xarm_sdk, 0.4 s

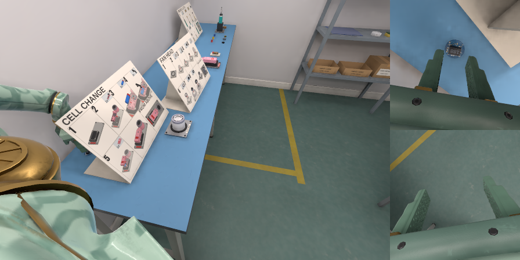R 634 -193 342, 46 1 -89, 1 -100 0, 74. L 206 694 46, 1 -1 -100, -49 -87 0, 32. Base. Head 40 44. Camera 134 53 585, 55 46 -69, 64 -77 0
right.set_servo_cartesian([633.6, -193.4, 341.6, -179.7, -27.5, 0.6])
right.set_gripper_position(572)
left.set_servo_cartesian([205.8, 693.7, 46.1, -180.0, -0.6, -29.3])
left.set_gripper_position(244)
base.move(0.0, 0.0, 0.0)
head.move(40.0, 44.0)

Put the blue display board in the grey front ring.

right.set_servo_cartesian([633.6, -193.6, 341.5, -179.7, -27.5, 0.6])
left.set_servo_cartesian([205.5, 694.8, 18.8, -179.6, -0.7, -29.7])
base.move(-0.1, 0.2, 0.0)
